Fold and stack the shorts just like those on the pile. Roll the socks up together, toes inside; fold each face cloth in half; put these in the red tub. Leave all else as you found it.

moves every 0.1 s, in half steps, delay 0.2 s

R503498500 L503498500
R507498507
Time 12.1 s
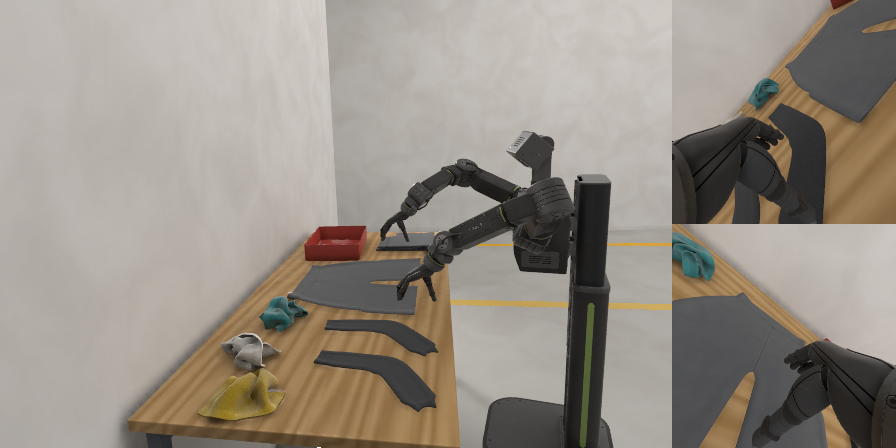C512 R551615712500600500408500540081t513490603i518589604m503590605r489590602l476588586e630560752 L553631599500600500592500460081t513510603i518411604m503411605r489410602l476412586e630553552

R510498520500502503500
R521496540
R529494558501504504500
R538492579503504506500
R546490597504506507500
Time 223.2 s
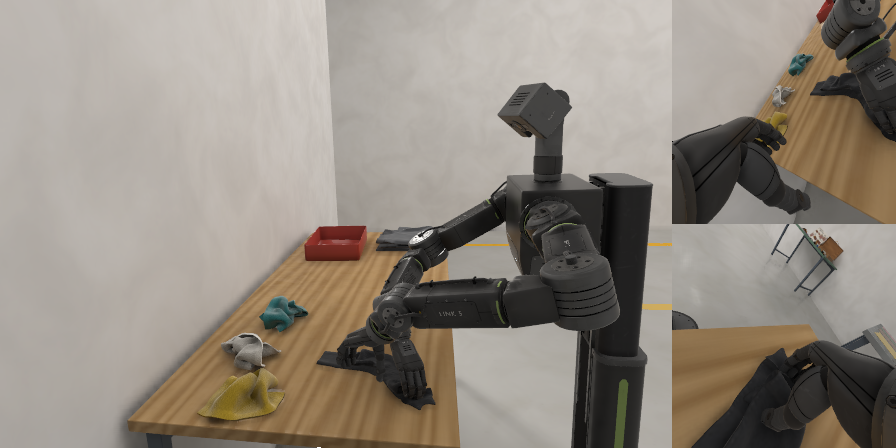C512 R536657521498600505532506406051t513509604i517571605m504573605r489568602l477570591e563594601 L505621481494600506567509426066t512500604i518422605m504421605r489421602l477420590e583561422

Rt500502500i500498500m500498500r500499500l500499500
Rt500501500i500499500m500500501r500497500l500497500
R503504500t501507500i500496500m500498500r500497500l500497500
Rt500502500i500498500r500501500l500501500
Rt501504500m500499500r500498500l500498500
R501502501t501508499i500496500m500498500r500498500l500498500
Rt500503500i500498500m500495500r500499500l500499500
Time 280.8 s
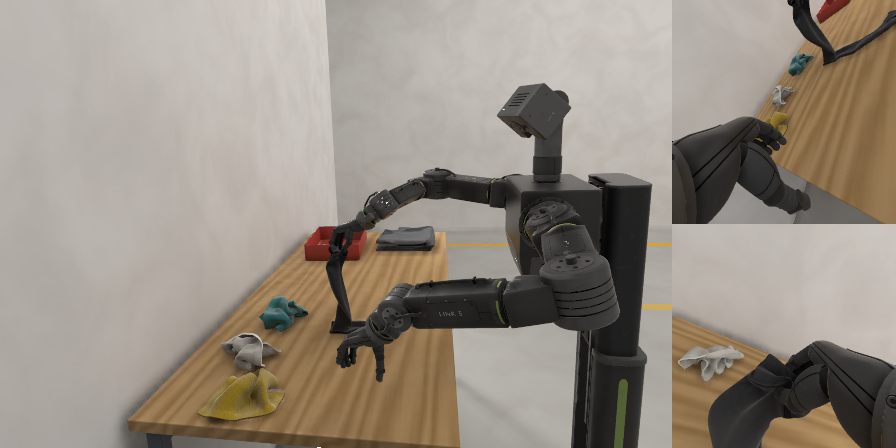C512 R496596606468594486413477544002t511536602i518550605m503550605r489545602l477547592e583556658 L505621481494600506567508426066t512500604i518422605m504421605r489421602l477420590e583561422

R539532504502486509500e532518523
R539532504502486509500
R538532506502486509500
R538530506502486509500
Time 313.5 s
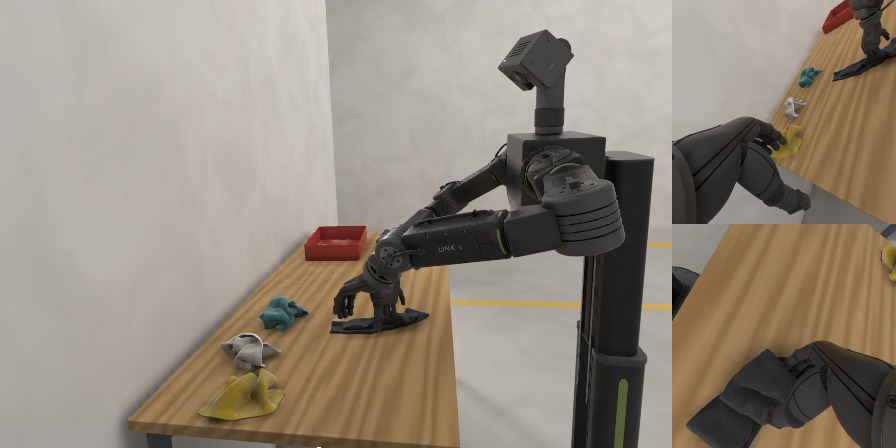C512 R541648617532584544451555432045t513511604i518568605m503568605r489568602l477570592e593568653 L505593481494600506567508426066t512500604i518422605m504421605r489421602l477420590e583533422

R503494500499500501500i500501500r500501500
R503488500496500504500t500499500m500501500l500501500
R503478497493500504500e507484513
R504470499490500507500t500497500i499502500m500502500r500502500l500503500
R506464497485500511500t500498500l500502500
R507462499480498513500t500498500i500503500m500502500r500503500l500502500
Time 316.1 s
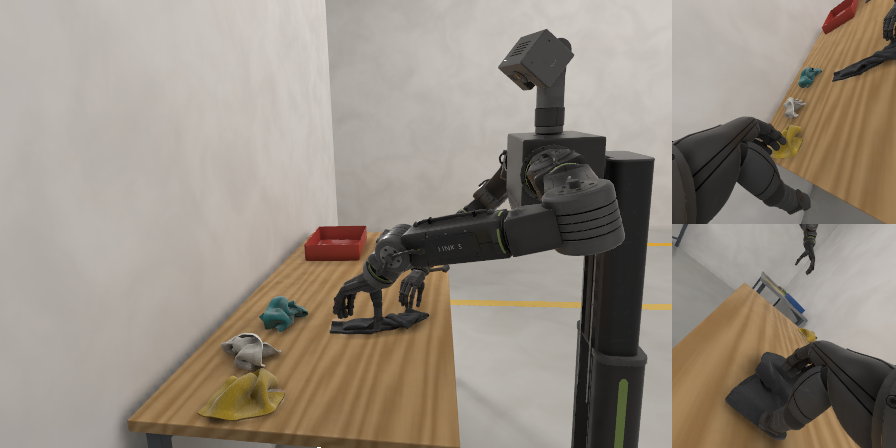C512 R555652631482594472447467422057t513504604i518574605m503574605r489574602l477573592e629571663 L505593481494600506567508426066t512500604i518422605m504421605r489421602l477420590e583533422

hold
hold
R503504500
hold
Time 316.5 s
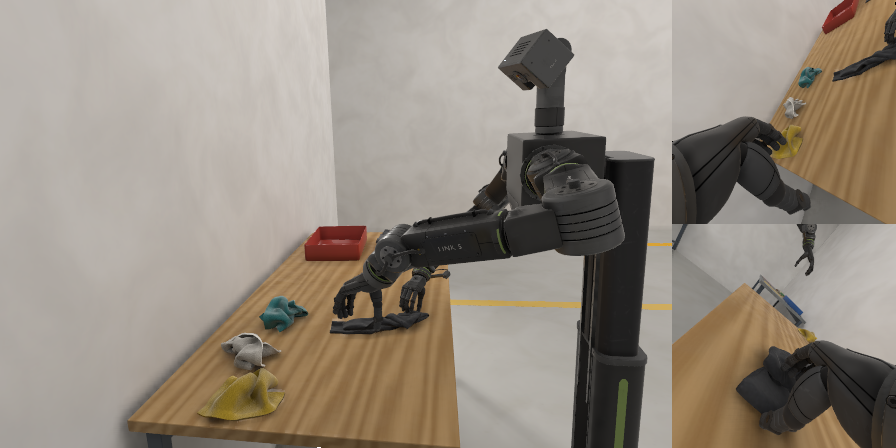C512 R556655631481594471448465422057t513505604i518574605m503574605r489574602l477573592e629573661 L505593481494600506567508426066t512500604i518422605m504421605r489421602l477420590e583533422

hold
R500504497t500501500r500498500l500501499
R500504497503500500500t500502500i500497500m500497500r500497500l500500499
R499506496t500504500i500498500m500499500r500494500l500497499
R499506496t500510500i500495500m500497500l499498499
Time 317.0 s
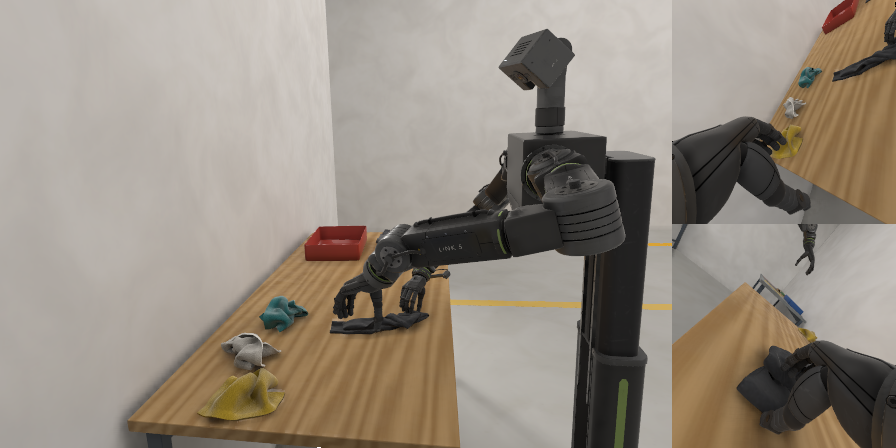C512 R556655631481594471448466422057t513505604i518574605m503574605r489574602l478572592e629573662 L505593481494600506567508426066t512500604i518422605m504421605r489421602l477420590e583533422

R497506494t501517499i500493500m500496500r500496500l499498499
R497506494500500500500i500492500m500495500r500497500l499499499
R497504494501500499500t501515497i500491499m500493499r500495500l500496500
Rt499494501i500499500m500498500r500499500l500499500
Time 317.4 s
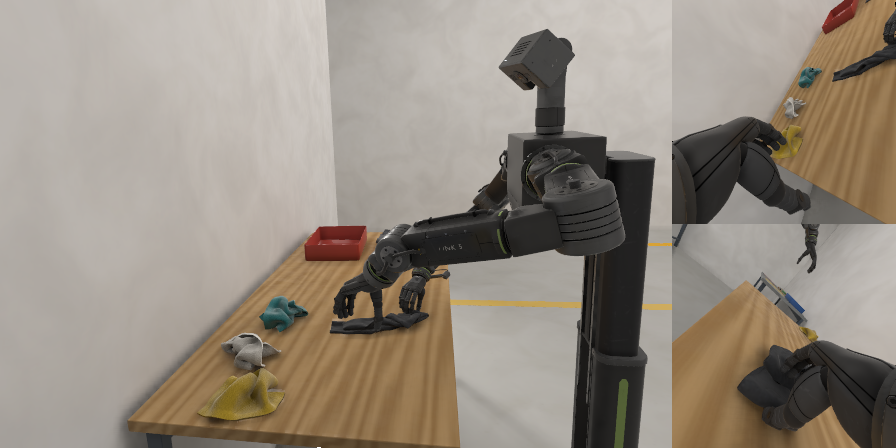C512 R555656631481594473448467421040t513516604i517568605m503570605r489568602l477569592e628574661 L505593481494600506567508426066t512500604i518422605m504421605r489421602l477420590e583533422

R500500494i500502500m500499500
R502500496501500499500t499491502i500502501m500499501r501500500l500501500
R499502496t500495500l500499500
R500504497501500499500t500498500i500497500m500498500r500497500l500497500
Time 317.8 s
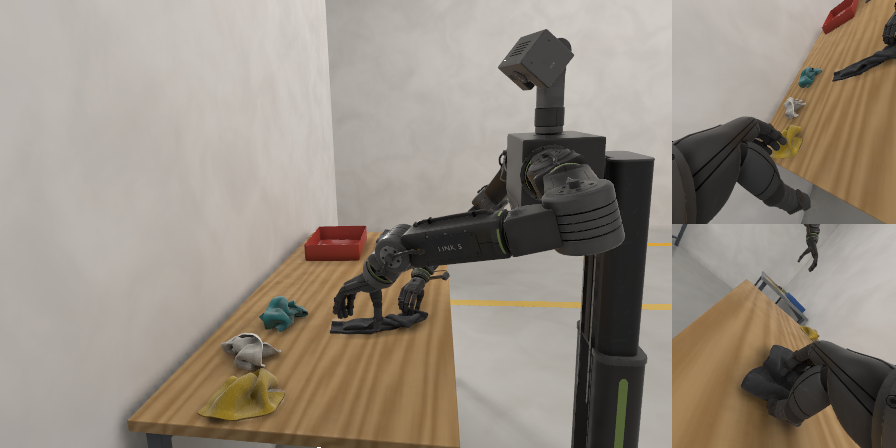C512 R555656630482595473448468421035t513518604i517565605m503566605r489566602l477568592e628574661 L505593481494600506567508426066t512500604i518422605m504421605r489421602l477420590e583533422

R500504497501500499500m500498500
R500506497t500500501i500497500m500497500
R500506497503500500500t500502500i500498500m500499500r500494500l500495500
Rt501508499i500495499m500498499l500495500
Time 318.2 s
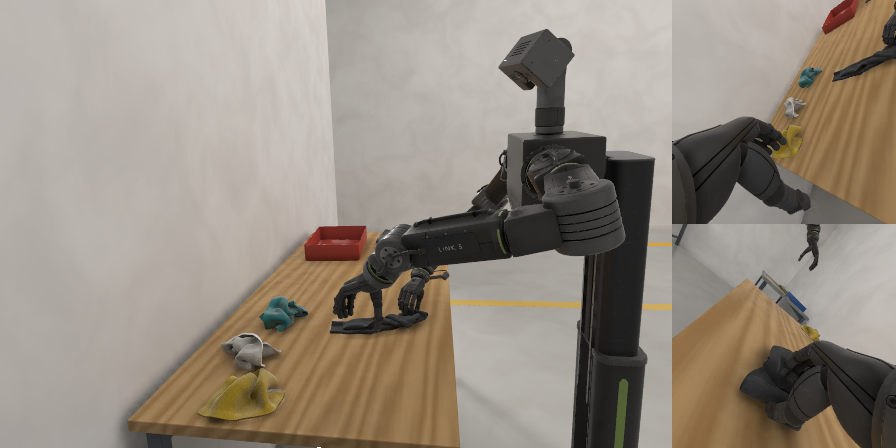C512 R555656630483595474447469421034t512517604i517563605m503564605r489564602l477565592e627573661 L505593481494600506567508426066t512500604i518422605m504421605r489421602l477420590e583533422

R500506497501500499500t501514497i500492498m500496499r500495500l500495500
R500506497r500497500l500497500
R500502497501500499500t501511497i500493499m500496499r500497500l500497500
R501502499t500505500i500496500m500497500r500497500l500497500
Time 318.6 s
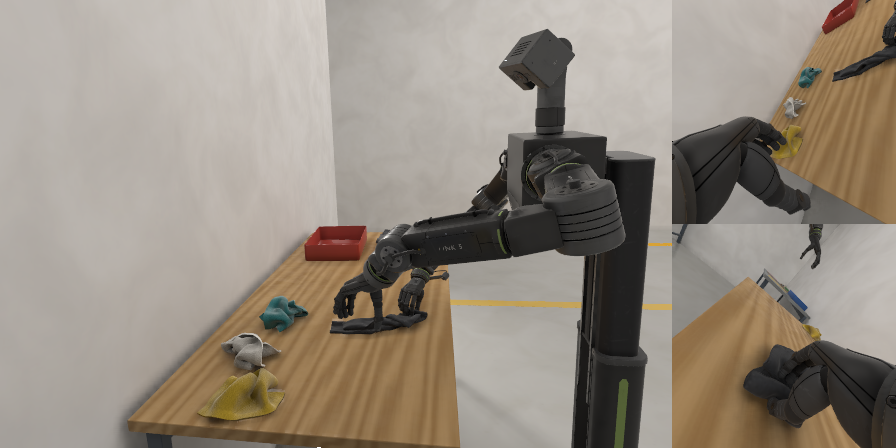C512 R554657629483596475447470420021t513526603i517557604m503561605r489558602l477560592e627574661 L505593481494600506567508426066t512500604i518422605m504421605r489421602l477420590e583533422

Rt499492503i500503502m500500501r500499500l500499500
R501502499t499492503i500501501m500497501r500499500l500499500
R501502499501500499500m500496501
R500504497t500501501i500498500m500499500r500497500l500497500
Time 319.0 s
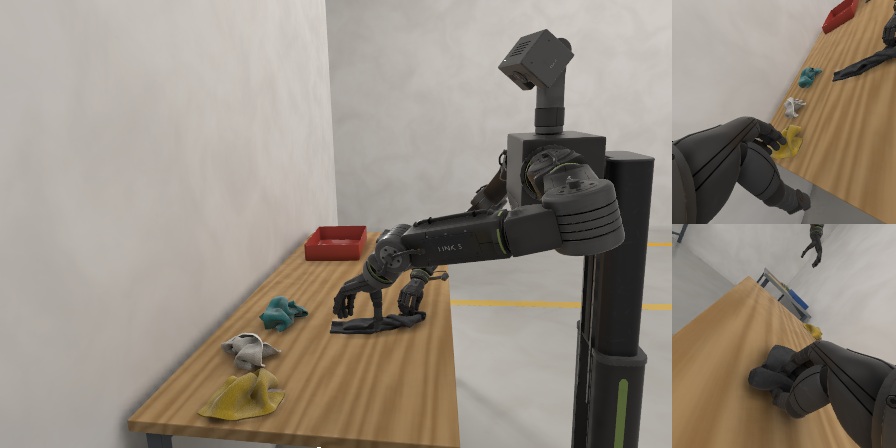C512 R554658629484596476447471420016t513529603i517555605m503559605r489556602l477557592e626574661 L505593481494600506567508426066t512500604i518422605m504421605r489421602l477420590e583533422

Rt501508498i500495499m500498499r500496500l500496500
R501504499501500499500t501515495i500492497m500497498
Rt501514495i500491497m500496498r500497500l500497500
R500502500i500493498
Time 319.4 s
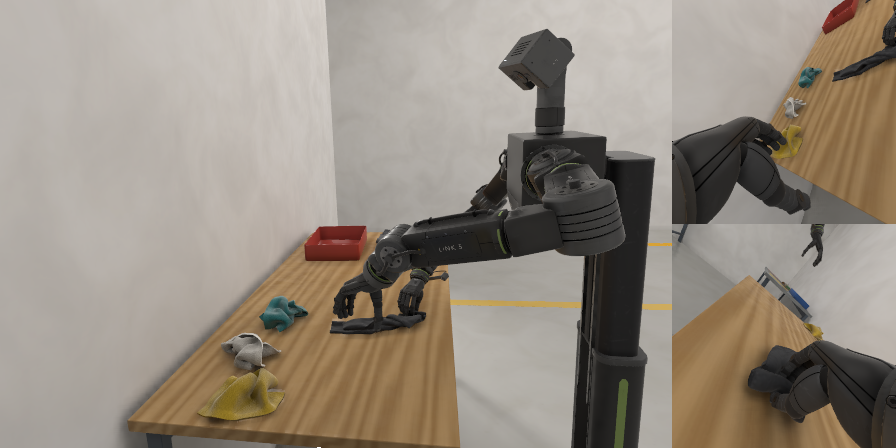C512 R554658629485596477447472420011t513531603i517552605m503556605r489553602l477554592e626574661 L505593481494600506567508426066t512500604i518422605m504421605r489421602l477420590e583533422

Rt501507498
Rm501498500r500499500
Rt501507497i499494498m501497500r500499500l500499500
Rt501508497i499493498r500498500
Rl500498500
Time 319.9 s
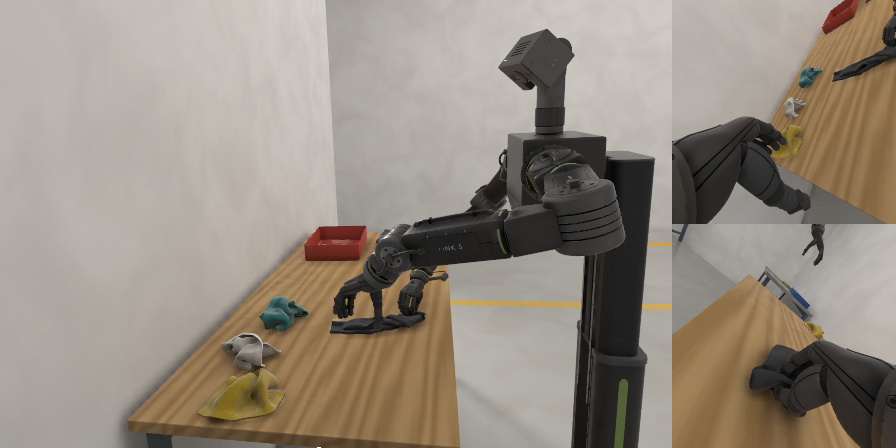C512 R554658629485596477447472420003t513537602i517550604m504553604r489550602l477551592e626574661 L505593481494600506567508426066t512500604i518422605m504421605r489421602l477420590e583533422

hold
Ri500492498m500498500r500499500
Rt501509497
hold
Rt501510496i500492497m500498499r500499500l500499500
Ri499491497m500497499r500498500
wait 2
Ri500491497
Rl500499500
R501498499503500500500
R500494497504500499500
R499490496507502496500
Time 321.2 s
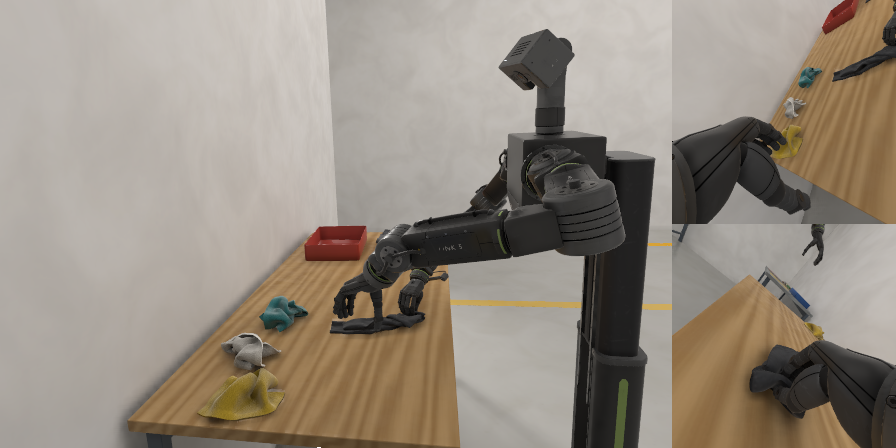C512 R554658629485596477447472420002t513536602i518550605m504551604r489547602l476549592e626574661 L505593481494600506567508426066t512500604i518422605m504421605r489421602l477420590e583533422

R496484493510502493500t501510496
R496480490513504491500
R493474490515504489500
R493472487515504489500
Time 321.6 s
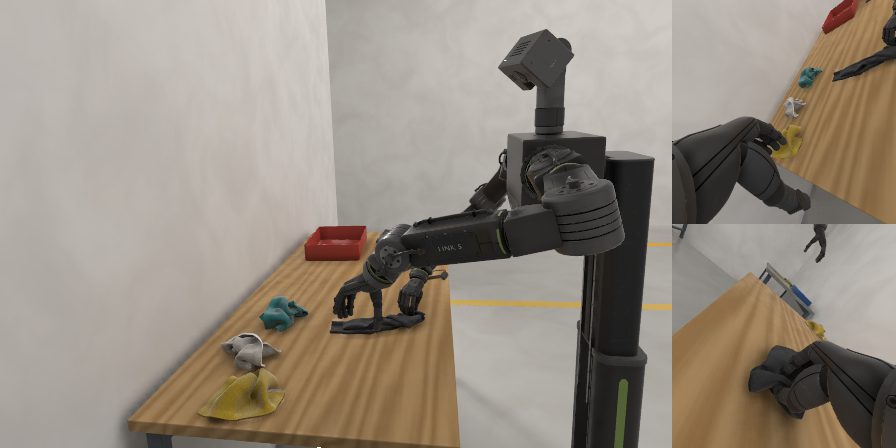C512 R553656628487597481445477419002t513536602i518550605m504551604r489547602l476548592e625571663 L505593481494600506567508426066t512500604i518422605m504421605r489421602l477420590e583533422

R491472487517504489500
R489472485517506489500
R489472485518506487500t501511495
R488472484518506487500
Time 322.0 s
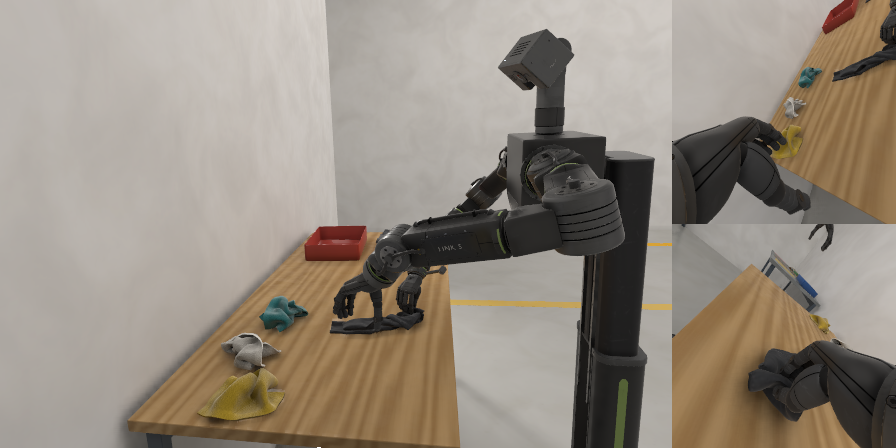C512 R552653626493599490443488419002t513536602i518550605m504551604r489547602l476548592e622565666 L505593481494600506567508426066t512500604i518422605m504421605r489421602l477420590e583533422

R488472484518508487500e459464508
R485474484518508487500i499491497e459468505
R484474485518510487500e459474503
R482476484518510484500
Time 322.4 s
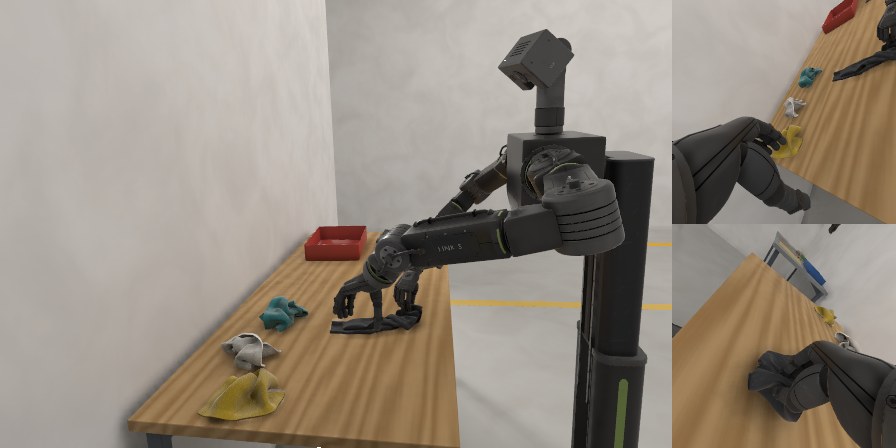C512 R551649624500600500439500420001t513536602i518550605m504551604r489547602l476548592e616559667 L505593481494600506567508426066t512500604i518422605m504421605r489421602l477420590e583533422

R482480484519510482500
R479484484522512483500
R479488484522512483500
R477492483523512481500
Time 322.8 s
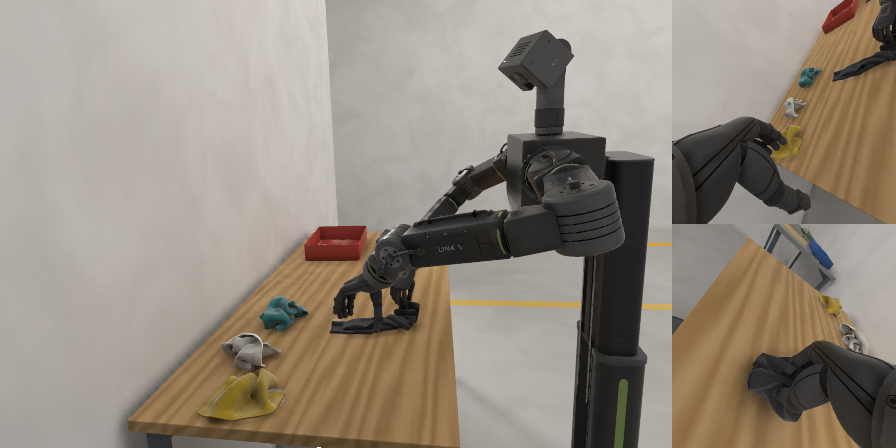C512 R548645622508599509436513424001t513536602i517550605m504551604r489547602l476548592e610557667 L505593481494600506567508426066t512500604i518422605m504421605r489421602l477420590e583534422

R475496485522510480500
R474500486522510480500e450522470
R474502486522508480500e463542463
R475502485522508480500e473560456
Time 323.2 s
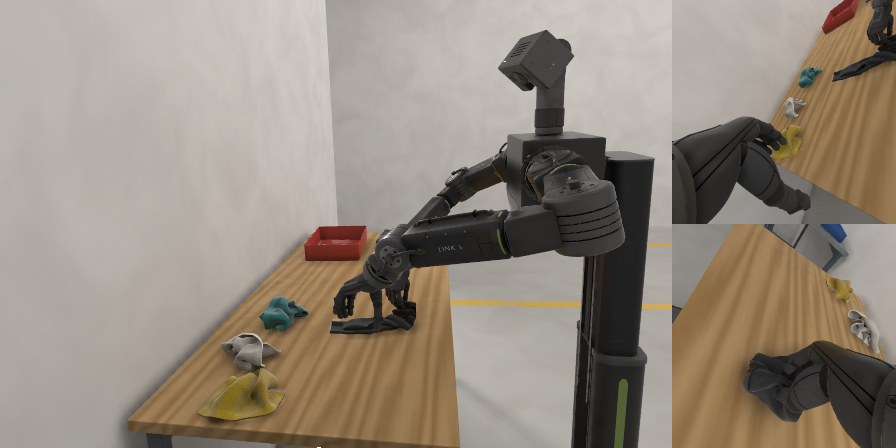C512 R544644620520596520434528430001t513536602i517550605m504551604r489547602l476548592e602559663 L505593481494600506567508426066t512500604i518422605m504421605r489421602l477420590e583534422

R477502486522508480500e475568449
R476504489521510478500e474566445
R476506489521510478500e468560442
R476508489521510478500e461548440
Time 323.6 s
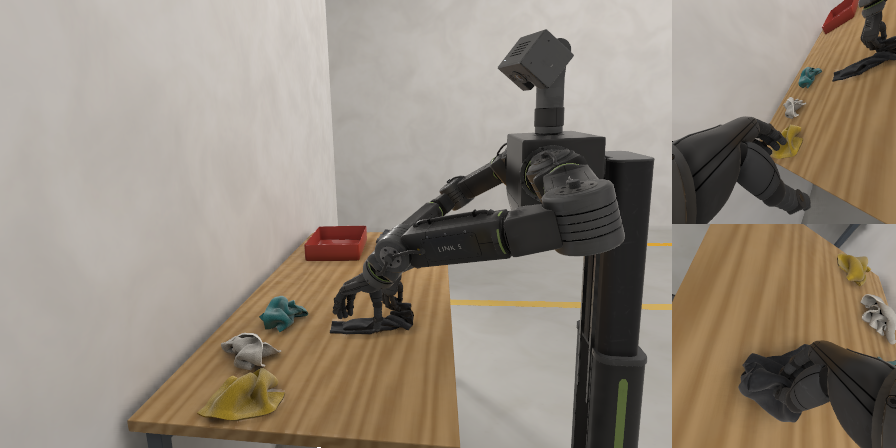C512 R540644618531590530435544438001t513536602i517550605m504551604r489547602l476548592e598568656 L505593481494600506567508426066t512500604i518422605m504421605r489421602l477420590e583533422

R478512491521510478500e456538440
R479516492521510478500
R479520492519508480500
R483520494516506482500
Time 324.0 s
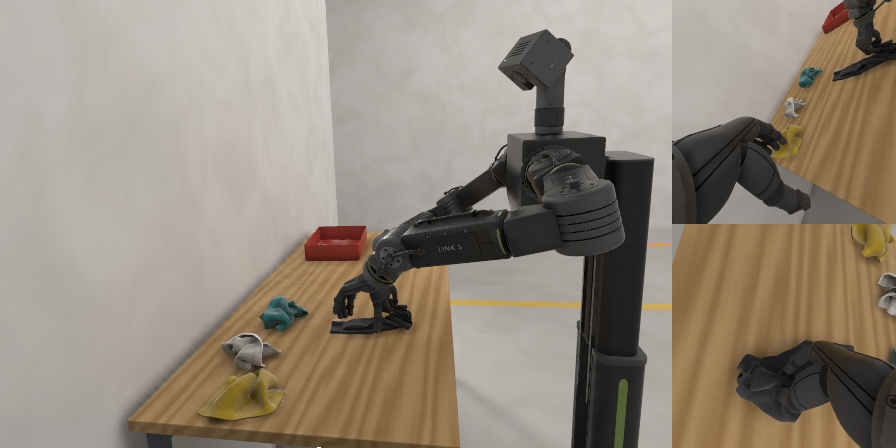C512 R537646617544582537438558447001t513536602i517550605m504551604r489547602l476548592e592575647 L505593481494600506567508426066t512500604i518422605m504421605r489421602l477420590e583533422

R486520497513506485500
R490516498509504489500
R493512498507504493500
R497508500504502496500e481496485
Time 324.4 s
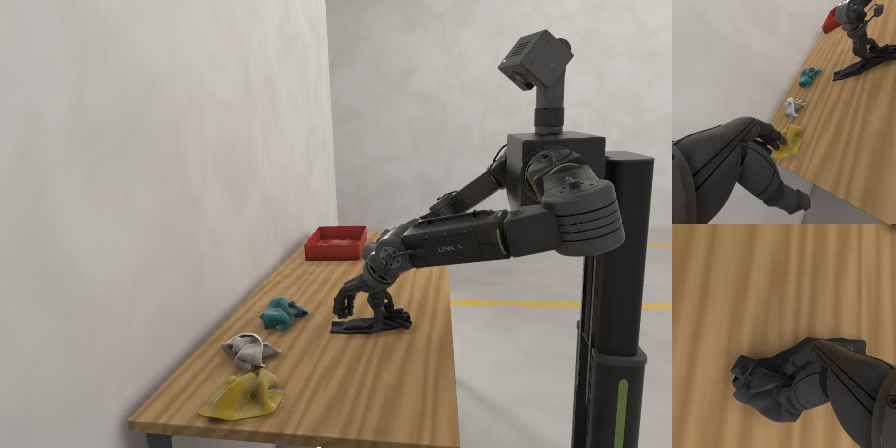C512 R534649616553573542443568455001t513536602i517550605m504551604r489547602l476548592e585576640 L505593481494600506567508426066t512500604i518422605m504421605r489421602l477420590e583533422

hold
hold
hold
hold
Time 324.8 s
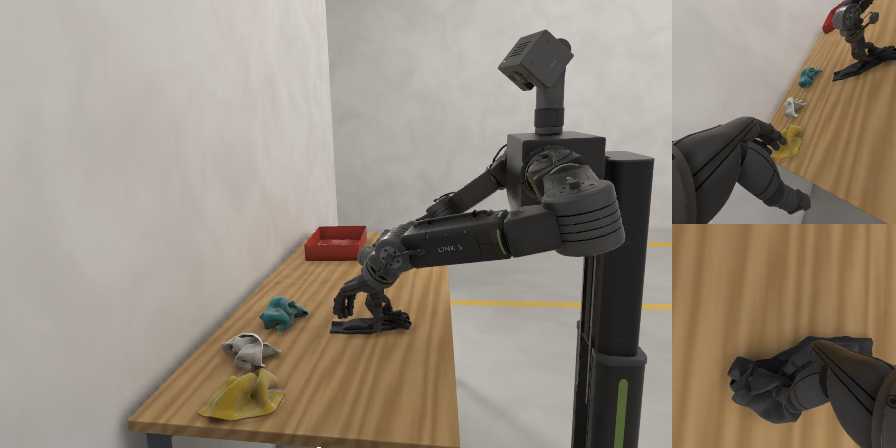C512 R533650615556571543444571457001t513536602i517550605m504551604r489547602l476548592e583576638 L505593481494600506567508426066t512500604i518422605m504421605r489421602l477420590e583534422

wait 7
R499498499498502504500e506508497
R496498498495506507500e514516498
R493500498494508511500
R493500498492510512500e523524498
